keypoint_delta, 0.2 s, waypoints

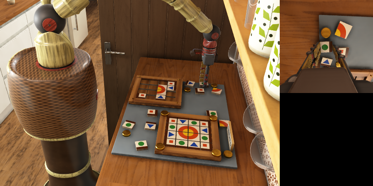R 353 805 1322, 0 100 0, -8 0 -100, 45. Base. Camera 843, 0 55 83, 100 0 0

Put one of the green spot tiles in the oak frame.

R500493500500500492501501508 B500500500
